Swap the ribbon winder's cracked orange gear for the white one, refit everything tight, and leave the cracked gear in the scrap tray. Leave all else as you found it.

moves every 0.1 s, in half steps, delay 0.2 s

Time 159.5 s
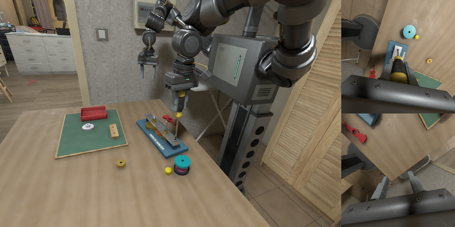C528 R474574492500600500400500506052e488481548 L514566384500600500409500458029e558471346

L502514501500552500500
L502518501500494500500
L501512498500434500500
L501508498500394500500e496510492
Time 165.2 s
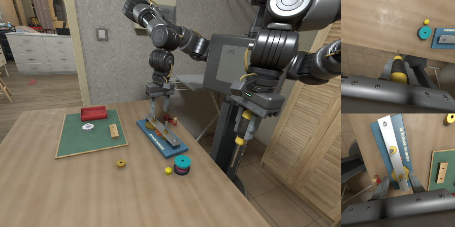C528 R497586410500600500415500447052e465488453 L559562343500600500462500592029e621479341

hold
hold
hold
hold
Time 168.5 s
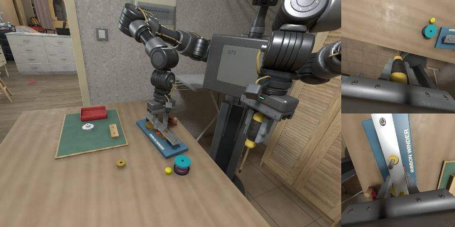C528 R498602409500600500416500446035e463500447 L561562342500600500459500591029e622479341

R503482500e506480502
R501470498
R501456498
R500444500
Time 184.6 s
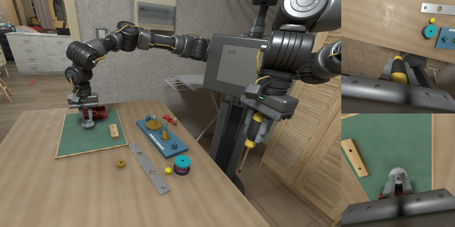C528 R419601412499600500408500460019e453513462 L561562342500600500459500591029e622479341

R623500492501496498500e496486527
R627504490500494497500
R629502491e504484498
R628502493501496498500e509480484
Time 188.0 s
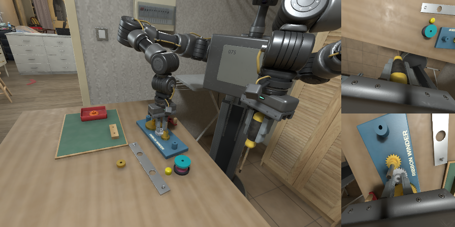C528 R499606408500600500413500451019e460511446 L561562342500600500459500591029e622479341

hold
hold
hold
R500480500
R500456500
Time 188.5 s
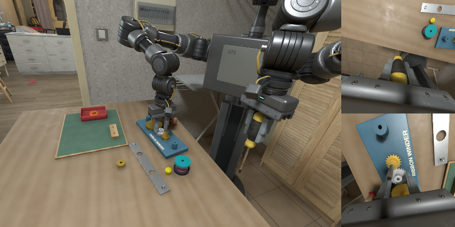C528 R499607408499600501413500451038e461511445 L561562342500600500459500591029e622479341

R500426500
R502410501e511422523
R500398497e521400525
R498406489500500500506
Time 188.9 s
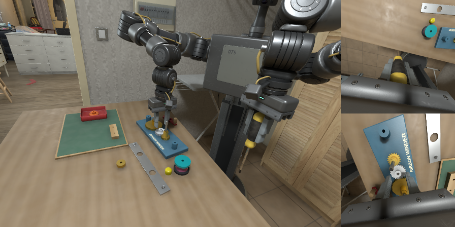C528 R499595408499600500413500451038e461502448 L561562342500600500459500591029e622479341

R490440459
R482486426500498500507
R475526404500496500500
R474548398500494500505
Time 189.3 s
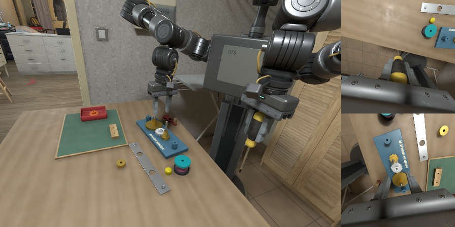C528 R497582401499600500413499450049e466491448 L562562342500600500459500591029e622479341

R476556399
R476558399500496500500e542542424
R476558399497496500500
R476562402497496500500
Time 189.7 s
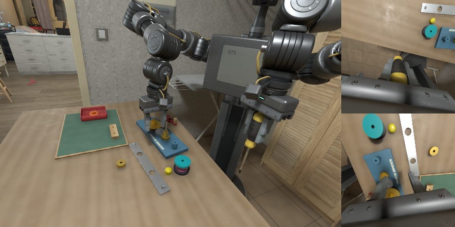C528 R493592381500600501415501448054e472499434 L561562342500600500459500591029e622479341

R480570422499496502500
R487574446
R493562473
R497544490
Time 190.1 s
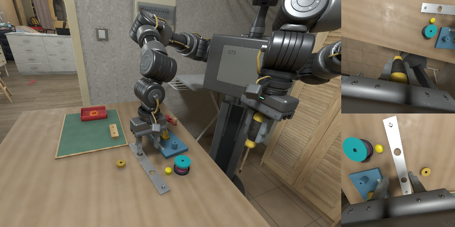C528 R489604365500600501416501446054e481510421 L561562342500600500459500591029e622479341

R498524499
R500514500
hold
hold
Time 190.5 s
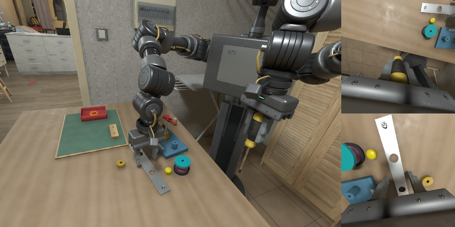C528 R488610364500600500416500446054e482514419 L561562342500600500459500591029e622479341

hold
hold
R500510500
R500520500
R502524501
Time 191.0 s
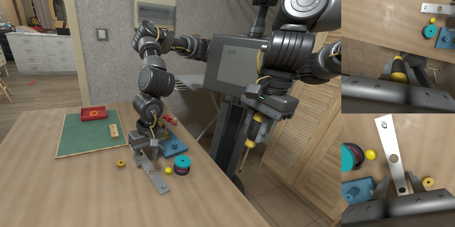C528 R488611364500600500416500446054e482515419 L561562342500600500459500591029e622479341

R500520500
R500512500498500499500
hold
hold
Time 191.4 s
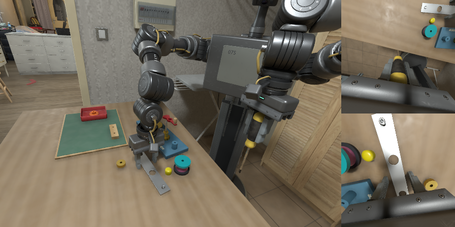C528 R489615364500600500416500446054e482518419 L561562342500600500459500591029e622479341

R500500500500500500460
R500500500500500500460
R500500500500500500460
R500498500500500500460
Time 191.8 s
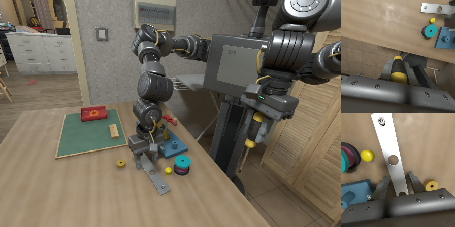C528 R488615364500600500416500446044e482518419 L561562342500600500459500591029e622479341

R500498500500500500490
R500498500500500500490
R500498500500500500490
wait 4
R503478507
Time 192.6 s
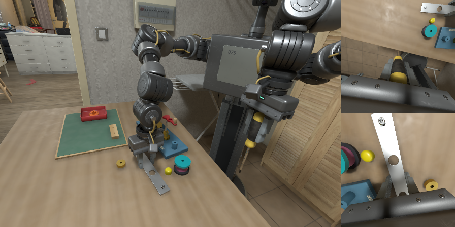C528 R488615364500600500416500446035e482518419 L561562342500600500459500591029e622479341

R504454518
R509432546
R515424575
R520422596
R523422602
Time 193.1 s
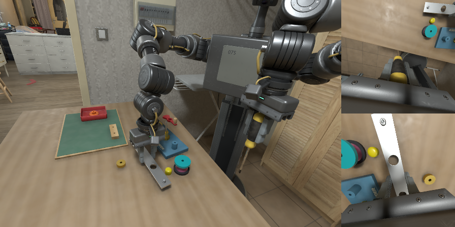C528 R490607369500600500416500446035e476509426 L561562342500600500459500591029e622479341

R525424603e459438579
R523424602e467438577
R522428599e473444576
R522434597e478452573
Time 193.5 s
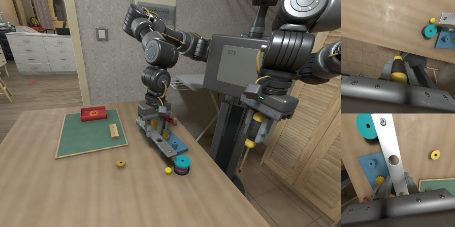C528 R494592389500600499416499446035e467497441 L561562342500600500459500591029e622479341

R518464582e482472556
R515498562
R509532536
R504550515
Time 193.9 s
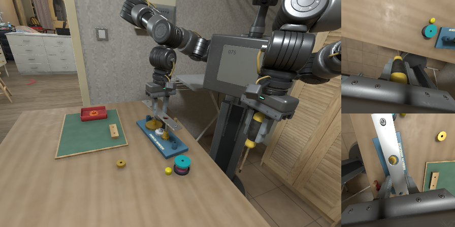C528 R497582406500600499416499446035e463491453 L561562342500600500459500591029e622479341

R500560503
R500560500
R500552500
R502540501
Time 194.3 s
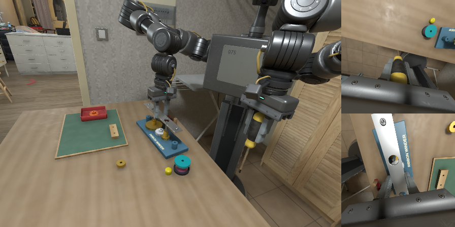C528 R498592409500600500416500446035e461499451 L561562342500600500459500591029e622479341

R502524501
hold
hold
hold
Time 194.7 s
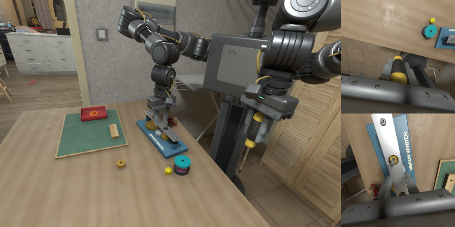C528 R498599409500600500416500446035e461503449 L561562342500600500459500591029e622479341

hold
R500498500
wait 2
R500506500
R500514503
R500518503
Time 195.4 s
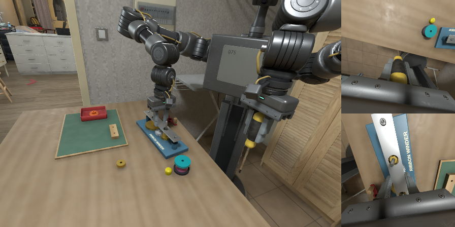C528 R498599409500600500416500446035e461503449 L561562342500600500459500591029e622479341

R500514500
R500508500
hold
hold
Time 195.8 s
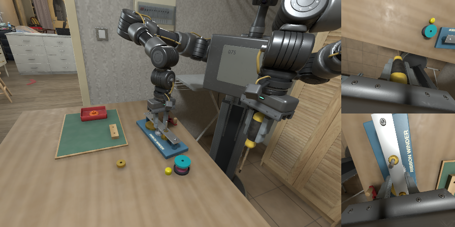C528 R498602409500600500416500446035e460505448 L561562342500600500459500591029e622479341

hold
R500504500
R500508500
R500508500
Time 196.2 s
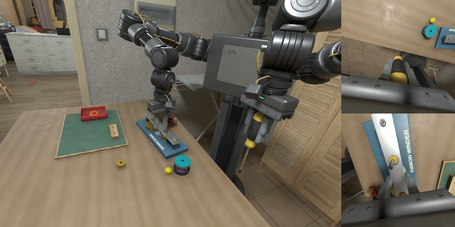C528 R498602409500600500416500446035e460506448 L561562342500600500459500591029e622479341

hold
Re504494498
hold
hold
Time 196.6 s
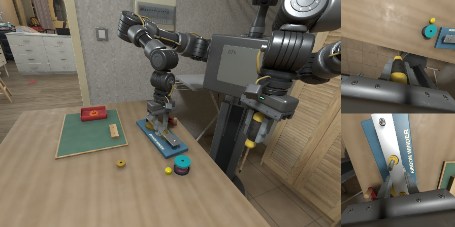C528 R498604409500600500416500446035e460506448 L561562342500600500459500591029e622479341

hold
R500500500500500500519
hold
hold
hold
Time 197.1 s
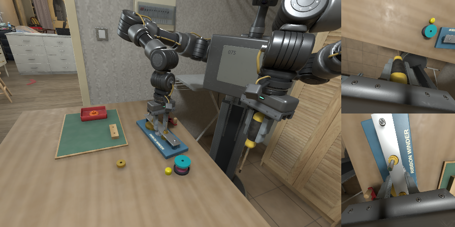C528 R498604409500600500416500446035e461506448 L561562342500600500459500591029e622479341

hold
hold
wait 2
R502486501
R502468501
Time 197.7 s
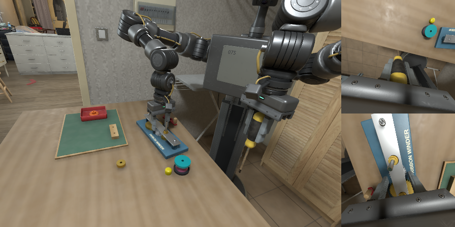C528 R498604409500600500416500446054e461506448 L561562342500600500459500591029e622479341

R500450500
R502444501
R502452501
R500464500
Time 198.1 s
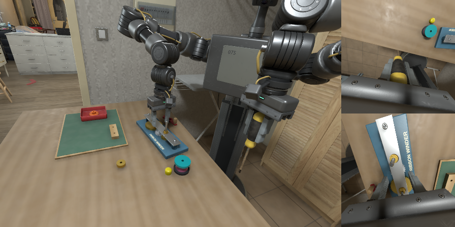C528 R498596409500600500416500446054e461500450 L561562342500600500459500591029e622479341

hold
R500492500
hold
hold
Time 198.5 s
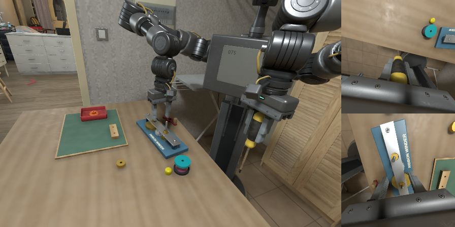C528 R498591409500600500416500446054e461497451 L561562342500600500459500591029e622479341

B500500497
B500500488
B500500475
R498502503 L496498502 B500500461
L495498504 B500500449
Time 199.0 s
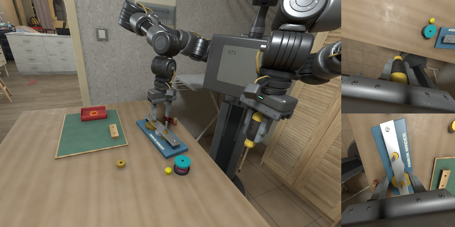C528 R497591411500600500415500447054e461497456 L559562342499600500461500592029e618479341

R497500505 B500500439
L498500503 B500500432
B500500426
B500500421
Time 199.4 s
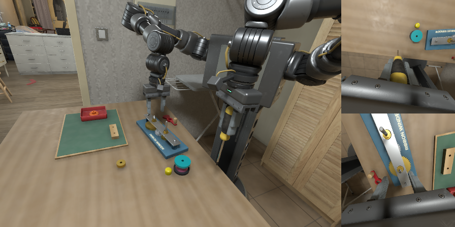C528 R489591429500600500408500461054e461497481 L539562351500600500476500597029e596479341

R500500503 B500500421
B500500422
L500498503 B500500428
B500500432
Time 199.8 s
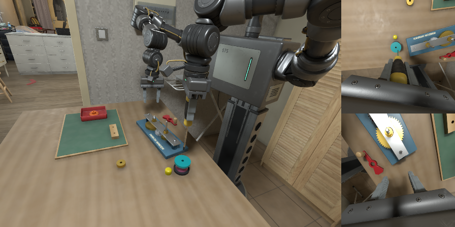C528 R483591456500600500401500483054e467497513 L514562369500600500498500600029e567479346

B500500440
B500500451
R500500497 L501498498 B500500465
B500500477
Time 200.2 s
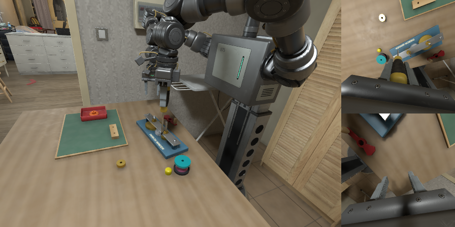C528 R482591479500600500400500502054e477497537 L497562388500600500517500599029e546479355

L502500494
R501498496 L503500495
L503500495
hold
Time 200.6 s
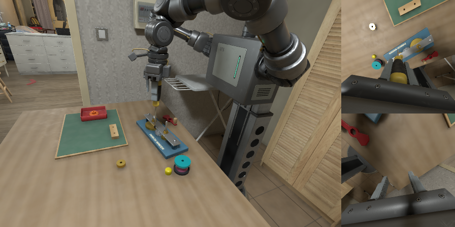C528 R483591486500600500400500507054e479497542 L493562394500600500523500597029e541479357

hold
hold
L515500493500494500500e513490492
L533502484500488500500e527482480
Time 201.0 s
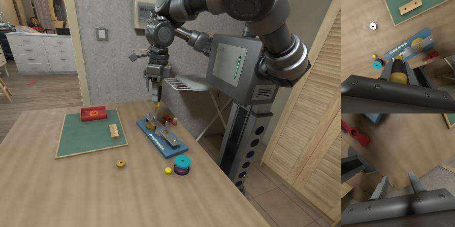C528 R483591485500600500400500507054e479497541 L493562394500600500522500597029e542479357

L561504472500480500500e542486459
L578506467500472500500e549496444
L579506465501472498500e552502441
L569506468501474498500
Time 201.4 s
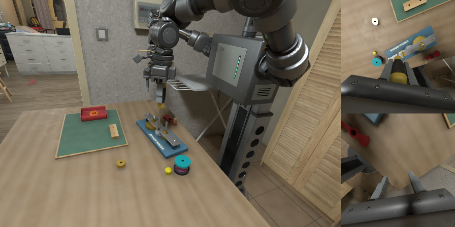C528 R483591485500600500400500507054e479497541 L501563390499600500513500599029e549477350

L551508477501482498500
L532510486498488499500
L513508495
hold
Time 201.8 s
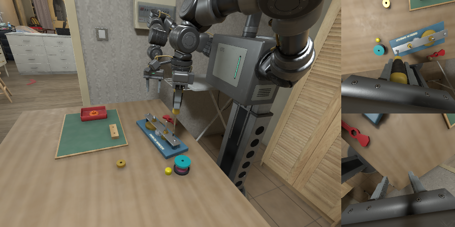C528 R483591485500600500400500507054e479497541 L513565385500600500497500600029e556478342

hold
hold
hold
hold
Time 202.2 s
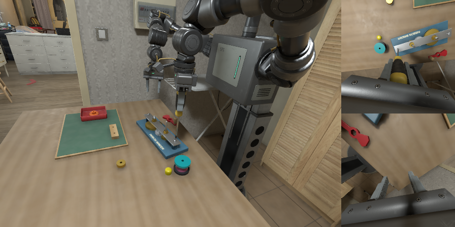C528 R483591485500600500400500507054e479497541 L514565384500600500496500600029e555479342

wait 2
L500506500
L500512500
L500518500
L499516502502508501500
L500512500500544500500
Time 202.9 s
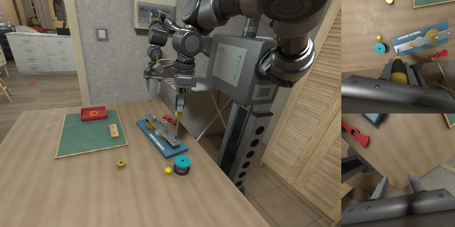C528 R483591485500600500400500507054e479497541 L514567384500600500496500600029e555480341

L500508500500586500500e499498502
L500508500501614498500e500494503
L500508500501622498500e500494503
L501508498501622498500e502496501
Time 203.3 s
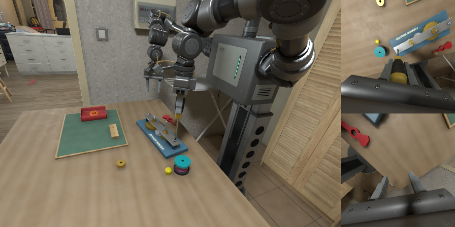C528 R483591486500600500400500507054e479497541 L514568385499600500532501595029e555479342

L501508498500622500500e502498501
L501508498500622500500e502498501
L500508500501622498500e500496503
L500508500501622498500e500496503
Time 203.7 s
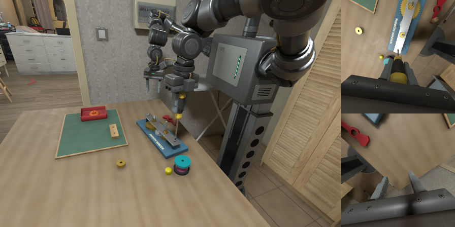C528 R483591486500600500400500507054e479497541 L514568384500600500591501542029e555478342

L500508500501622498500e500496503
L501508498500624500500e500496503
L501508498500624500500e502496501
L501508498501624498500e500496503
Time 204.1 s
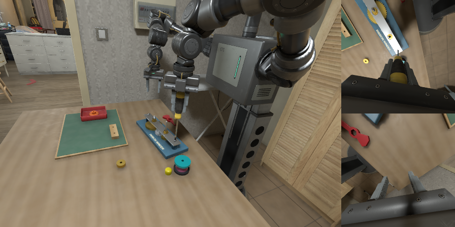C528 R483591486500600500400500507054e479497541 L514568384500600500593500463029e555476344

L500508500501624498500e499496504
L500508500501622498500e499496504
L500508500500622500500e499496502
L500508500500622500500e499498502
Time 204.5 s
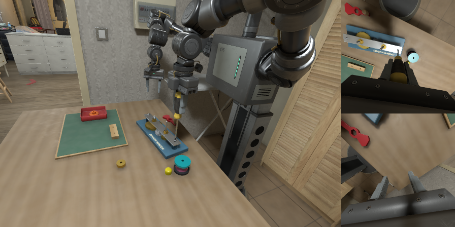C528 R483591486500600500400500507054e479497541 L514568384500600500536500407029e556475345

L500508500501624498500e500496503
L500508500501624498500e502494504
L500508500501624498500e500496503
L500508500500622500500e499496504
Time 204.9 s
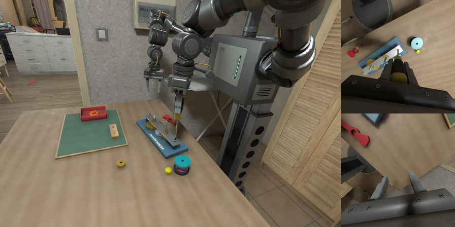C528 R483591486500600500400500507054e479497541 L514568384500600500457500410029e556473346

L500508500501622498500e500496503
L501508498501622498500e500496503
L500508500501622498500e499496504
L500508500500622500500e496506495
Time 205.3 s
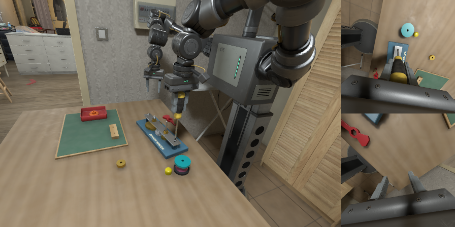C528 R483591486500600500400500507054e479497541 L514568384500600500405500470029e557472347

L500508500500622500500e495514489
L501508498501622498500e497512490
L501508498501614498500e500504497
L501508498500578500500
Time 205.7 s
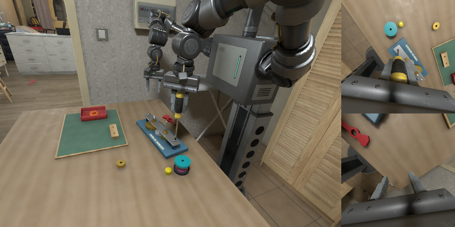C528 R483591486500600500400500507054e479497541 L514568385500600499413500548029e556473346

L502508501500536500500
L500508500
hold
hold
